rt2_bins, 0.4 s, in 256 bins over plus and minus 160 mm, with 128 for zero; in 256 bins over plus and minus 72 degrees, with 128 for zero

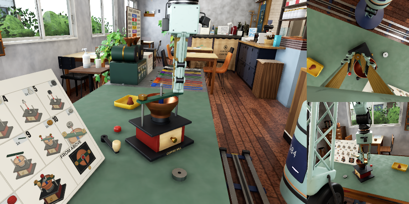R 545 -13 201, 0 0 -100, -20 98 0, 25. Camera 503 674 380, 17 -93 -34, -98 -19 2

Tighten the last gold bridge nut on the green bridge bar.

0 128 128 128 128 128 127 200
